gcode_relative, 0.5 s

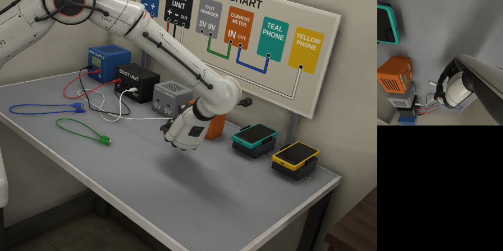R 681 58 90, 5 98 -20, -19 -19 -96, 0, tips 24 54 155, 27 74 157, 10 63 91, -14 60 81, -31 59 73. Base. Camera 105 -1012 674, 45 78 -44, 89 -43 14

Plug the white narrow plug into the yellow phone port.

G91 G1 X0.2 Y-0.7 Z-0.1
M100 (base) 54.8 -141.2 -0.1
